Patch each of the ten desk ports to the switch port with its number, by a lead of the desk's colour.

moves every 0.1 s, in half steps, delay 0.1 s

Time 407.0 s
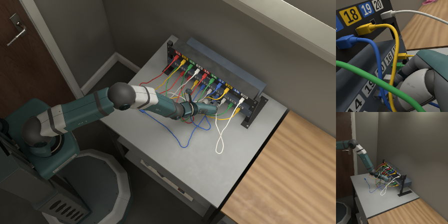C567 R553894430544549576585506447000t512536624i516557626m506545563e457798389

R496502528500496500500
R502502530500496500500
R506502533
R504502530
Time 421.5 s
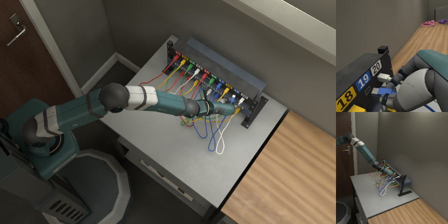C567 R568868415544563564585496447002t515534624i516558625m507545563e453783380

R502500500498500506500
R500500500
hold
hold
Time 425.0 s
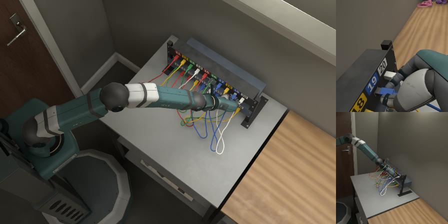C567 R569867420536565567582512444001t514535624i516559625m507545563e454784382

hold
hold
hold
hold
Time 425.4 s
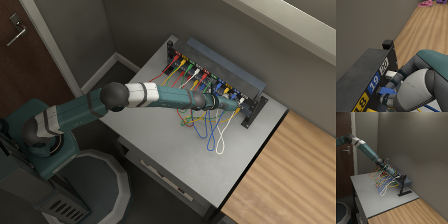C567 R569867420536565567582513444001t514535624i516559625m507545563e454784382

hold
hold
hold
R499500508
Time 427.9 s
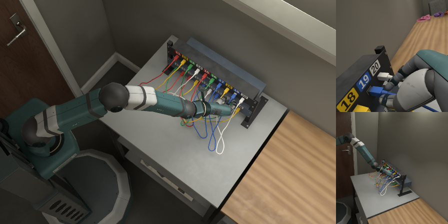C567 R566868416549553569582500442001t515535624i516559626m506543573e453783380

Rt500504500i501495500
Rt500501500i501498500
Rt501509497i502489496m500500499
Rt502518493i503481492m500500497
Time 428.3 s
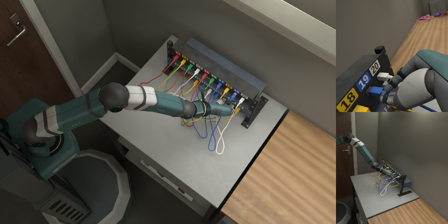C567 R566868416549553569582500442000t515537625i517556626m506544574e453783380

Rt502524490i504475489
Ri504476489m500500497
Rt502520492i503479491m500500497
Rt501514495i502487494m500500497
Rt501511496i502489496m500500497
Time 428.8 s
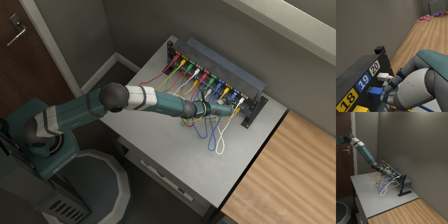C567 R566868416549553569582500442000t515538624i517553626m506544570e453783380

Rm500500497
Rm500500497
Rm500500497
R500500504
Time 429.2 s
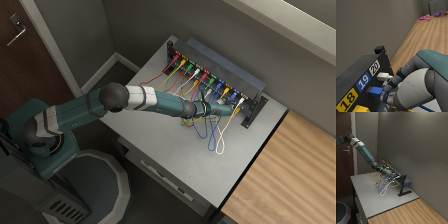C567 R566868416549553569582500442000t515537624i517554626m506544565e453783380

R502500506m500501498
R501500508
R501500510500498500500t501514495i501486494
R501500514t502517494i502484493
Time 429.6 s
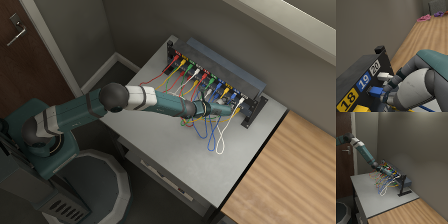C567 R566868416549553569582500442000t515538624i517554626m506545563e453783380

R501500518t502519493i503482492
R506500525500496500500t503521492i504480491
R517500535t503523491i503478490
R519502540500496498500t503523490i503477489
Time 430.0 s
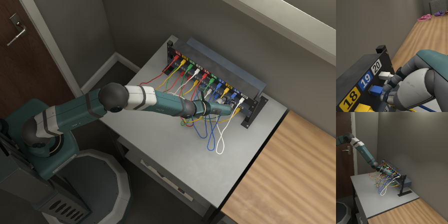C567 R566868417548553569582500443000t515539624i518553626m506545563e453783381

R513504533t504520492i504479491
R510506533t504515495i503484494
Rt503510497i502489496m500500502
Rt503506499i501493498m500499503
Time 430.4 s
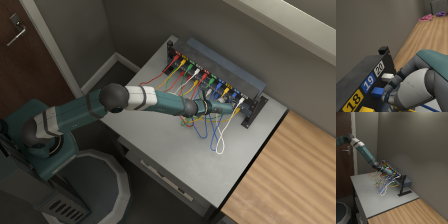C567 R567867418548553570582500443000t513540624i516554626m506545563e454784381

Rm500499504
hold
Ri501491497m500500503
R512508533t502506498i502490497
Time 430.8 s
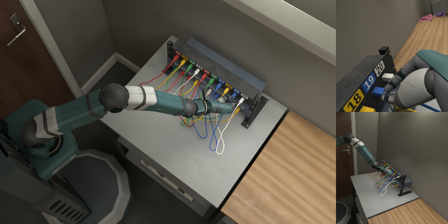C567 R567867418548553570582500443000t514540624i516555626m506544567e454784381

Rm500500502
R508508523t501503499i501493498
R502508506500500500500t501493500i500505500m500500502
R498508498t501482501i499517500m500500502
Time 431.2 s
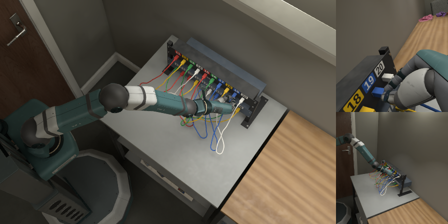C567 R567867418548553570582500443000t514540624i516555626m506544569e454784381

R500508498500500500500t501479500i499521499m500500502
R498500496500500500500i499520499m500500502
R495490486500502500500i500509499m500500502
R486480477t500495500i500502500m500500502
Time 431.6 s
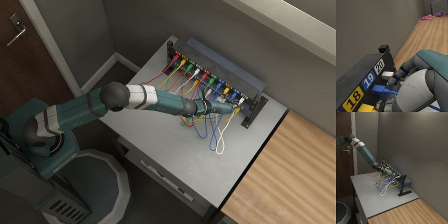C567 R567868418549553569582500443023t515521624i515575625m506544572e453783381

R480474472500504502500t500498500
R464468469500504504500m500500501
R442464465497504508500i500499500
R425460462497504510500
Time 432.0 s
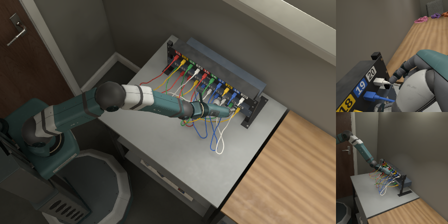C567 R561862410550554568580501440028t515517624i515577625m506544574e448772377

R417458461497504512500
R415460459497504514500
R413460459497504514500
R413458457497504514500
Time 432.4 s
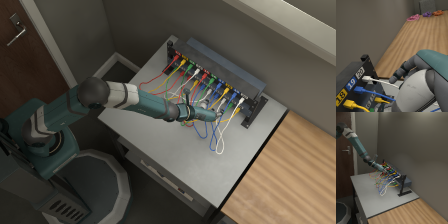C567 R545855403547559566579506438028t515517624i515577625m506544574e438760374

R413458457497504514500
R421462462497504514500
R436470471499504510500
R452478478499504508500
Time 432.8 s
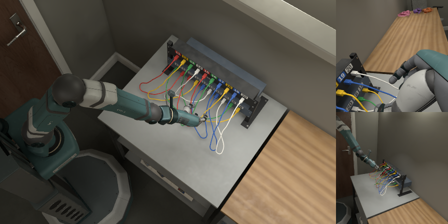C567 R528846394544564563576512436028t515517624i515576625m506544574e423747369

R465486483500502506500
R479490490498500504500
R490496495
R500498500500500502500
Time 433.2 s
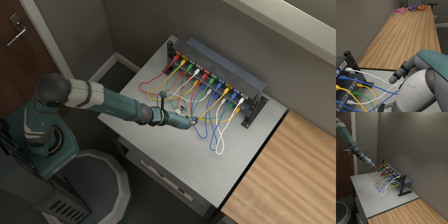C567 R519843390543566562574514434028t515517624i515576625m506544574e415742368

hold
hold
hold
hold
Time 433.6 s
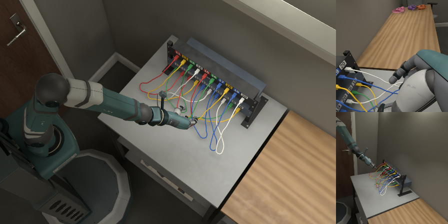C567 R519843390542566562574515434028t515517624i515576625m506544574e414742368

hold
hold
hold
hold
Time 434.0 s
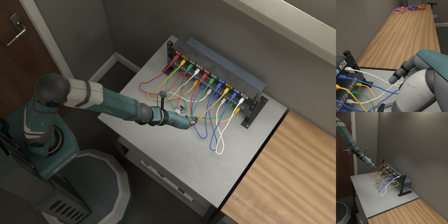C567 R519843390542566562574515434028t515517624i515576625m506544574e415742368

hold
hold
hold
hold
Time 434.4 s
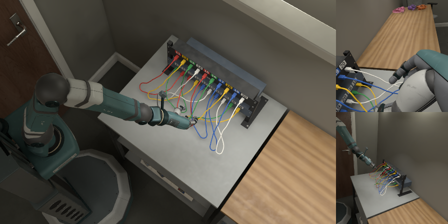C567 R519843390542566562574515434028t515517624i515576625m506544574e415742368

done
